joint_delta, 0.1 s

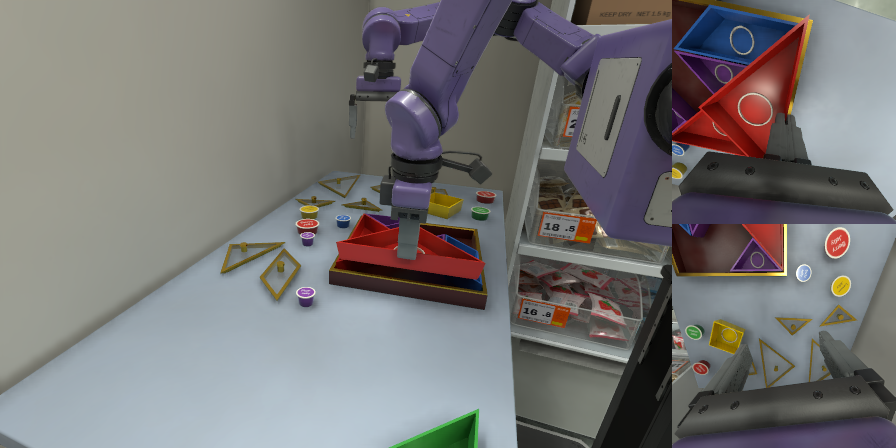R joints 129 37 54 96 92 93 -87, 520 -180 199, 0 0 -100, 96 27 0, 94. L joints 155 8 18 132 -15 -30 47, 372 146 84, 1 -9 -100, -9 99 -9, 2. Torso joints 726. Base. Camera 293 675 355, 32 -86 -40, -93 -36 1

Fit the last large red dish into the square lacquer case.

L489495498498495513497498
